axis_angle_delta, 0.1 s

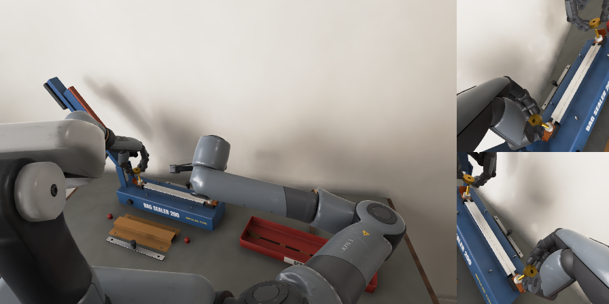R 527 -57 141, 4 1 -100, 99 15 4, 18, tips 17 30 123, 25 65 124, 6 64 124, -13 42 57. L 597 186 143, 8 2 -100, -75 66 -4, 18, tips 16 -29 123, 25 -63 125, 6 -63 124, -13 -42 57. Camera -93 -185 673, 83 9 -55, 10 -99 -2

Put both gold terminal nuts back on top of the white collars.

right position: 0.0 0.1 -0.4; gripper: 0.4; thumb: 0.1 0.9 -0.2; index: 0.0 -0.4 -0.1; middle: 0.0 -0.5 -0.2; ring: 0.0 -0.1 0.1
left position: 0.2 -0.1 -0.4; gripper: 0.3; thumb: 0.1 -0.9 -0.3; index: -0.1 0.7 -0.2; middle: 0.0 0.3 -0.1; ring: 0.0 0.0 0.0
